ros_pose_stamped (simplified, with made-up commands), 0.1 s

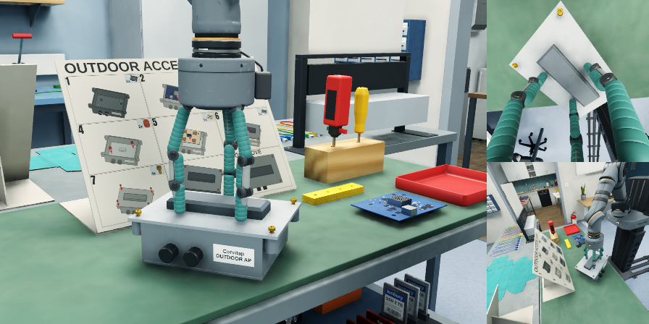R 484 319 93, 0 1 -100, 58 -82 -1, 86. Camera -75 696 314, 77 -59 -24, -60 -80 1
pose: {position: {x: 0.4840, y: 0.3190, z: 0.0929}, orientation: {x: -0.953, y: -0.302, z: -0.002, w: 0.005}}
gripper: {position: 0.0859}

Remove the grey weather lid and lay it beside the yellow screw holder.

pose: {position: {x: 0.4843, y: 0.3191, z: 0.0932}, orientation: {x: -0.953, y: -0.302, z: -0.002, w: 0.005}}
gripper: {position: 0.0499}
